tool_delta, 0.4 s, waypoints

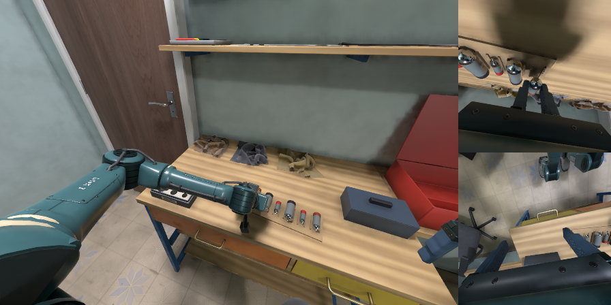R 411 314 115, 0 100 0, -94 0 34, 110. L 96 479 408, 30 71 64, -90 -2 45, 23. Base. Head 20 34. Camera 1312, 0 57 83, 100 0 0

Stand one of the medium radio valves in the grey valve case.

R500500500 L487514478499500525497 B500500500
